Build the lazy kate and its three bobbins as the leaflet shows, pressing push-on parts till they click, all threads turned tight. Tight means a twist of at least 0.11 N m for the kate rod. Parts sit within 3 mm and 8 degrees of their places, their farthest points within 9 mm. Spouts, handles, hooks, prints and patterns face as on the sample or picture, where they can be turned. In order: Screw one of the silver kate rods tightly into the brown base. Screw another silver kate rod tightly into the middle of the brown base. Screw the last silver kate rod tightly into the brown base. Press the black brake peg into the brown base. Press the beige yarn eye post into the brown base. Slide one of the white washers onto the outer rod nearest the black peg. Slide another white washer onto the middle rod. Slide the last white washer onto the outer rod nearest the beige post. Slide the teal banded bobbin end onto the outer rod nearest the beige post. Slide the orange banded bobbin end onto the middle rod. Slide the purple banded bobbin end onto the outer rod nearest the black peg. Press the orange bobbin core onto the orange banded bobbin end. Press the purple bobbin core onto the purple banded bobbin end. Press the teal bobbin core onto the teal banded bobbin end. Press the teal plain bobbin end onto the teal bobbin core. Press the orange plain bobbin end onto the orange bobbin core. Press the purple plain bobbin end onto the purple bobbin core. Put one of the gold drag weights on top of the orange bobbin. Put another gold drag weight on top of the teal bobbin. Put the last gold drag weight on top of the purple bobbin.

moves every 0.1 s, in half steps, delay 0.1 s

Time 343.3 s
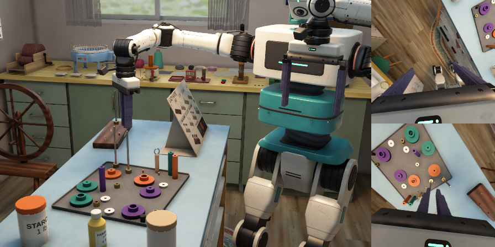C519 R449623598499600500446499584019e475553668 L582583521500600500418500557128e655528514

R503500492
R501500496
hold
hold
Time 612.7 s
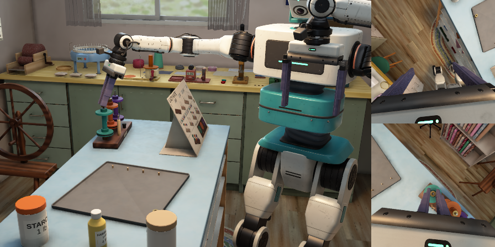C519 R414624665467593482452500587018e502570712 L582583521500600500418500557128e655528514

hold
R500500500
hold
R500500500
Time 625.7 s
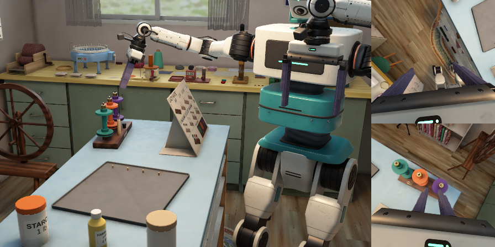C519 R429614708463593491476500597032e525575725 L582583521500600500418500557128e655528514

R545468480499500497540
R531478485498500499533
R520486490
R513492494
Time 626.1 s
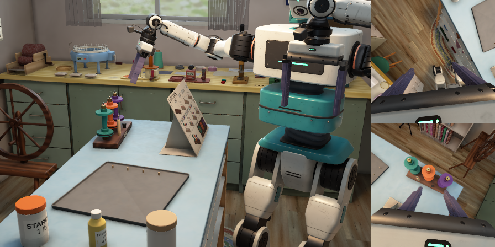C519 R440606703463593491476500597072e531575727 L582583521500600500418500557128e655528514

R508494496
R503498497
R501500498
hold
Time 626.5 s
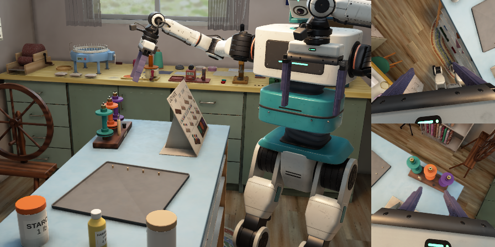C519 R442605702463593491476500597072e532575727 L582583521500600500418500557128e655528514

hold
hold
hold
hold
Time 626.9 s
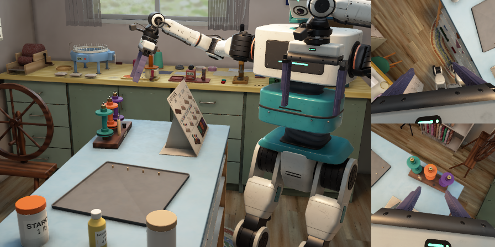C519 R442605702464593490476501597080e532575727 L582583521500600500418500557128e655528514

hold
hold
hold
hold
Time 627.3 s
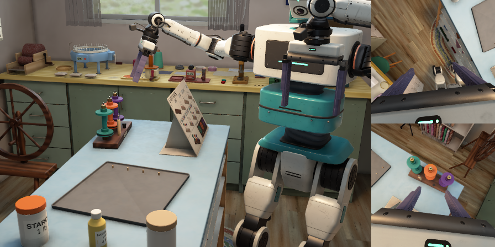C519 R442605702464593490476501597080e532575727 L582583521500600500418500557128e655528514

done
